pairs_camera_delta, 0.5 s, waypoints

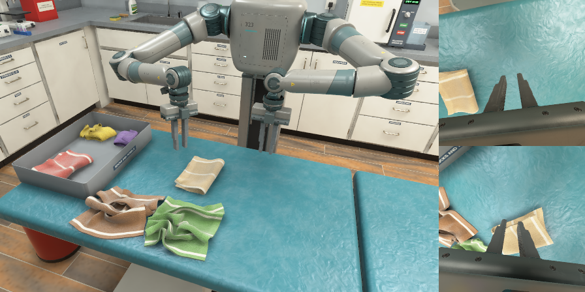R -148 -3 1085, -4 89 45, 80 -24 55, 26. L 171 12 1047, -5 87 50, 95 20 -26, 26. Base. Camera 724, 3 -83 -56

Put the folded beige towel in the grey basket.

R: position x=+35 y=-17 z=+33 rotation rx=-1.0 ry=-19.2 rz=-6.6 | L: position x=+93 y=+18 z=-22 rotation rx=+4.3 ry=+0.9 rz=-1.0 | base forward=+0 left=+0 turn_left=+0.0
